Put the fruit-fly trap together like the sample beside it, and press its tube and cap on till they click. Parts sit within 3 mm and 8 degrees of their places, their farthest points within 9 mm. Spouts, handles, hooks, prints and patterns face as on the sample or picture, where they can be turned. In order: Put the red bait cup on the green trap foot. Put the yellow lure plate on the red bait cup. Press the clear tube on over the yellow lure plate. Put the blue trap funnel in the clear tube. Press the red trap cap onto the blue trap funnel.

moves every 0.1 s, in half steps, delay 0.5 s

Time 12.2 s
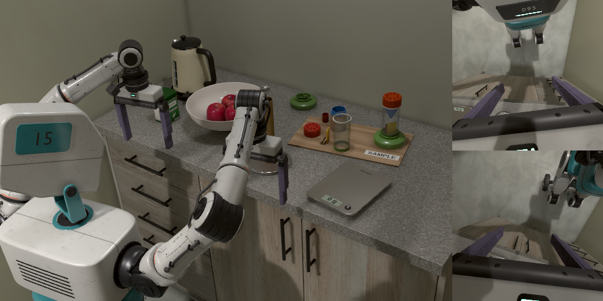C533 R501725537500600500411500545128e481684469 L427710587500600500411500545128e362678575

hold
R500496500 L500496500
R500488500e500488500 L500488500e500488500
R500478500e500476500 L500478500e497474501
R500468500e501466498 L500468500e497464501
R500458500e500460500 L500458500e503462499
R500448500e498456504 L500448500e508458488
R500450500e498456504 L500450500e507456485
R500458500e500458500 L500456500e503458495
R500460500e500458500 L500460500e500458500
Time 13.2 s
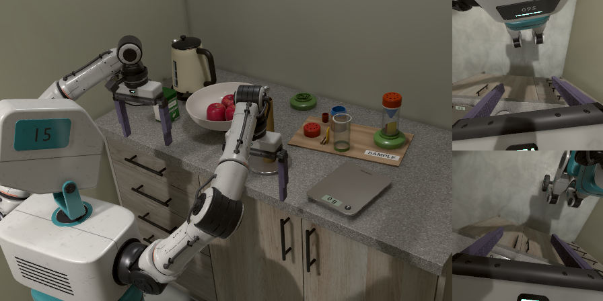C533 R501720537500600500411500545128e481679469 L427705587500600500411500545128e362674575

R500460500e500458500 L500460500e500458500
R500458500e500458500 L500458500e500458496
R500460500e500460500 L500460500e498460504
R500460500e500460500 L500460500e498460504
R500460500e500460500 L500460500e501458498
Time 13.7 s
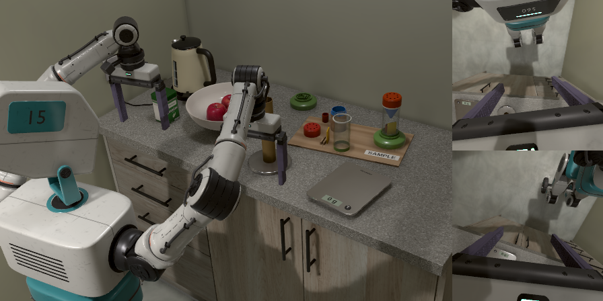C533 R501707537500600500411500545128e481667469 L427692587500600500411500545128e363662573

R500458500e500460500 L500458500e503458495
R500458500e500460500 L500458500e501458498
R500460500e500458500 L500460500e498460504
R500460500e500460500 L500460500e498460504
R500462500e500460500 L500462500e498460504
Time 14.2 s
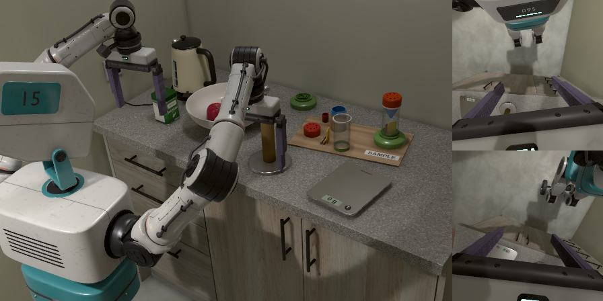C533 R501696537500600500411500545128e481656469 L427681587500600500411500545128e363651573

R500462500e500460500 L500462500e499460502
R500460500e500460500 L502460501e500460500
R500464500e501460498 L500464500e497462512
R500474500e504466495 L500474500e491462515
R500486500e503480497 L499486502e492476507
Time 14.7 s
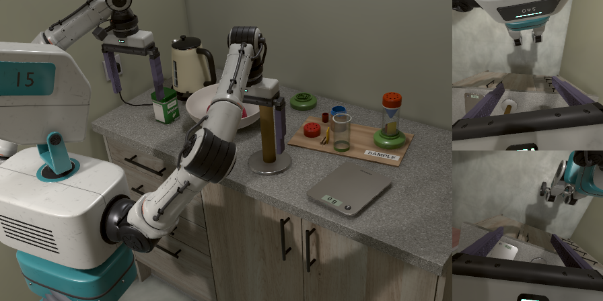C533 R501685537500600500411500545128e481645469 L427670587500600500411500545128e363640573

hold
hold
hold
hold
hold
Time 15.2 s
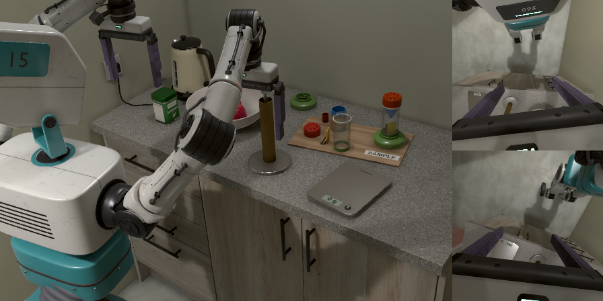C533 R501677537500600500411500545128e481636469 L427662587500600500411500545128e361630575

B505500495
B514500486
B526499475
L505502504 B536499465
L505502503 B546498456
R503502499 B553498449
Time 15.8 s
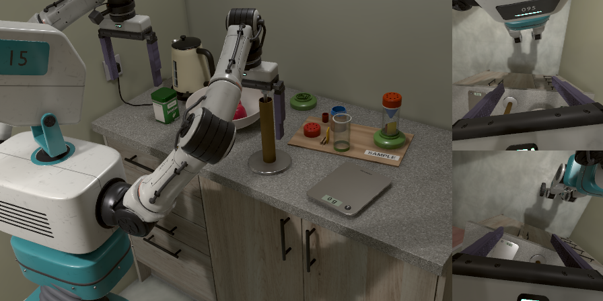C533 R501677536500600500411500545128e481636469 L427662587500600500411500545128e362630575

B559497443
B563497439
L503500499 B566496436
B566496436
B564496437
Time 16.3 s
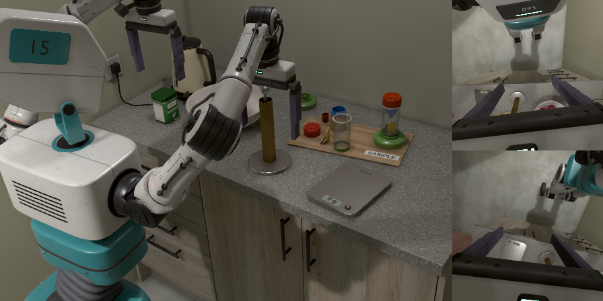C533 R514677536500600500418500557128e485636472 L448662597500600500418500557128e382630595

B561496440
B556497445
B549498452
R498498499 B541498460
B531499469
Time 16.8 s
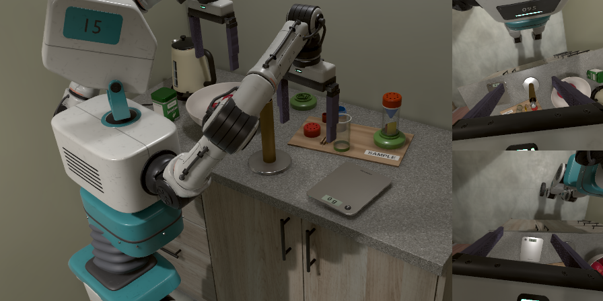C533 R537677533500600500434500575128e493636477 L487662607500600500434500575128e422630620

B521500479
L496498500 B510500490
R497498503 L495498502 B502500494
B499500486
B499500472
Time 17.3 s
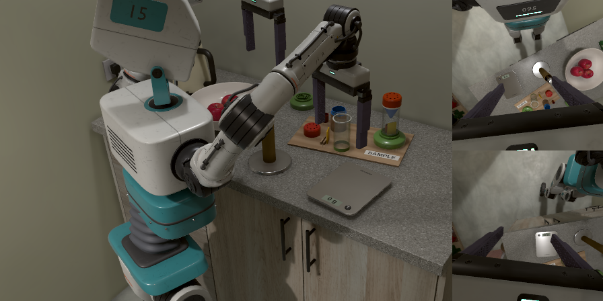C533 R552677526500600500448500585128e499636479 L516662608500600500448500585128e454630632

R502500496 B500500459
L503500497 B501500447
R499500497 B501500438
B500500431
L499500497 B500500427
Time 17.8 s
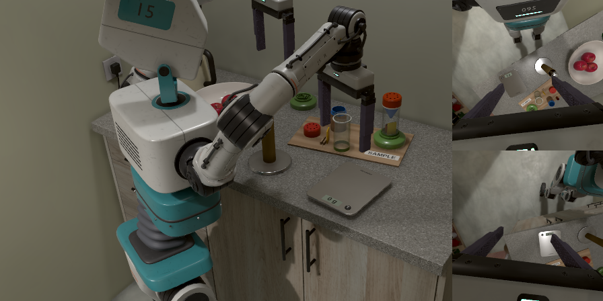C533 R551677521500600500453500588128e496636477 L519662605500600500453500588128e460630632

R498500499 B500500425
B500500426
B500500429
B500500435
B500500443
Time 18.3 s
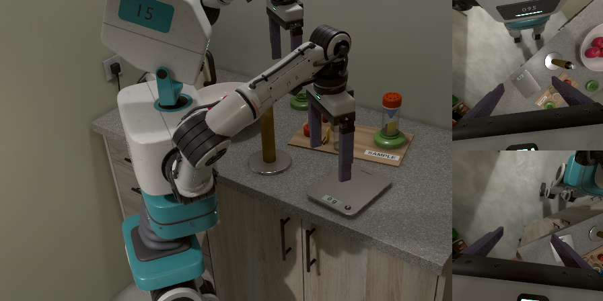C533 R536677494500600500475500597128e472636464 L526662583500600500475500597128e474631624

L501500503 B500500453
B500500465
B500500478
R502500501 B500500491
R504500502 L501500503
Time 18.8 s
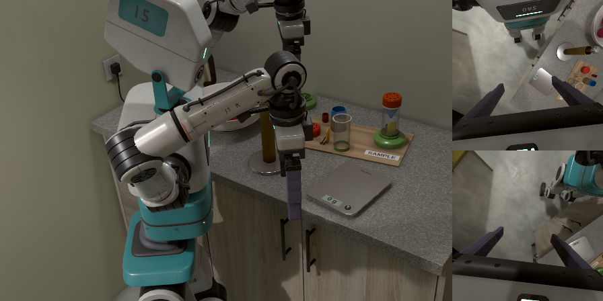C533 R514677470500600500501500600128e444636458 L526662559500600500501500600128e487631611

hold
hold
hold
hold
hold
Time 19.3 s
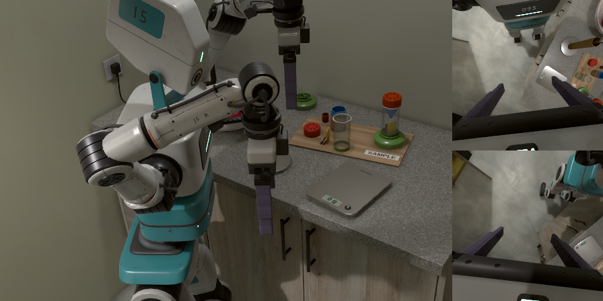C533 R506677465500600500508500600128e436636457 L525662552500600500508500600128e490630608

hold
L502498510500496500500
L506496525500492500460
L514506551500486500460
L522522572500480500460
L526534587500474500460
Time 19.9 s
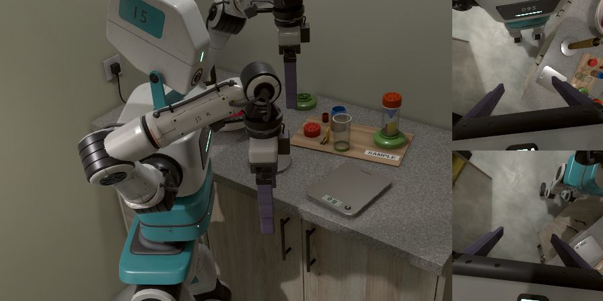C533 R507677465500600500508500600128e436636457 L525662552500600500508500600128e490630608

L525540593500472500460
L524544595500472500470
L525544593500472500500
L526546591502472501500e494512579
L525548593502472501500e500520577
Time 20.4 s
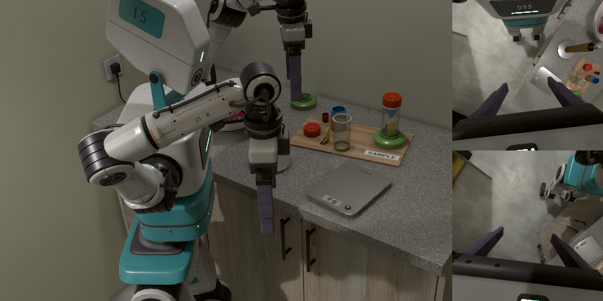C533 R507677465500600500508500600128e436636457 L529665565500600500495500600085e491628625

L525548593500472500500e505530579
L528550592500472500500
L528550592502472501500
L524550591502472501500
L525550589500472500500
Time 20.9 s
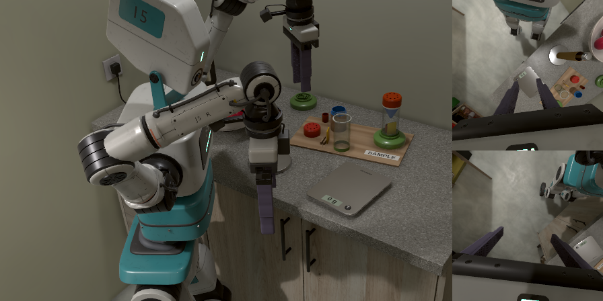C533 R507677465500600500508500600128e436636457 L536677590500600500469500595047e491631649

L526550591500472500500e496542562
L526552591502472501500e494544557
L524554591502472501500
L525552589501472498500
L525552589501472498500
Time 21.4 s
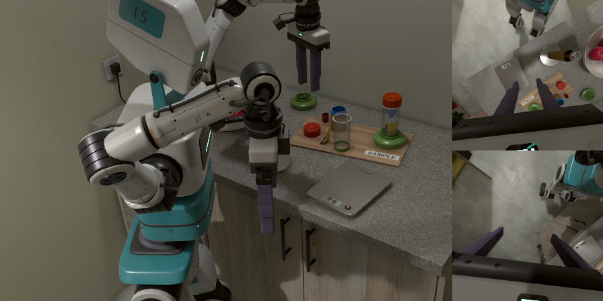C533 R507677465500600500508500600128e436636457 L543691615500600500445500583047e490641668

L525554589502472501500e497550540
L525554589502470501500e497548536
L525556589501470498500e494546532
L525556589501472498500e495548529
L525556589500472500500e498546523
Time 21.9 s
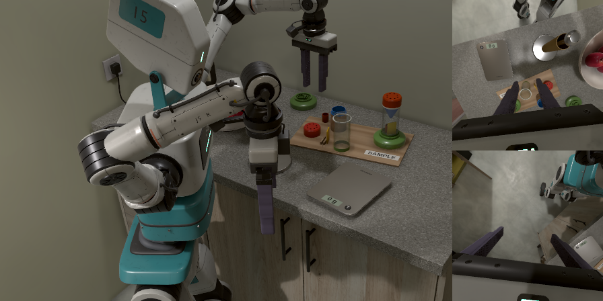C533 R507677465500600500508500600128e436636457 L550705640500600499425501566047e488653682

L526556587502472501500e500546520
L524558586503472499500
L525558584501472498500
L524558582501474498500
L521560574501474498500
